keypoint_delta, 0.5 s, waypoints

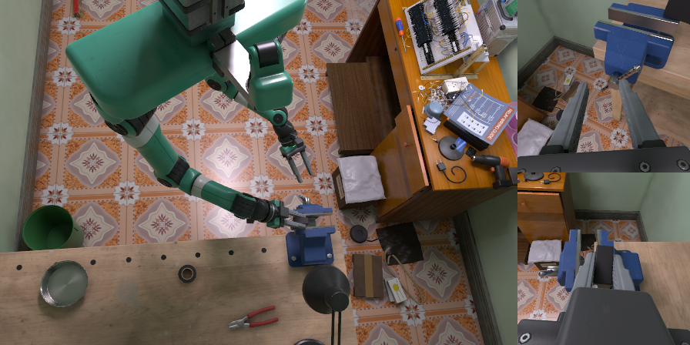R 284 1295 322, 82 57 -2, -3 0 -100, 21. L 321 1376 509, 48 57 -67, -81 0 -58, 39. Base. Camera 2393, 10 93 35, 99 -11 0

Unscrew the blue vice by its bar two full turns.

R375501470494499413482499458 L499500503474499477536500529 B500500500
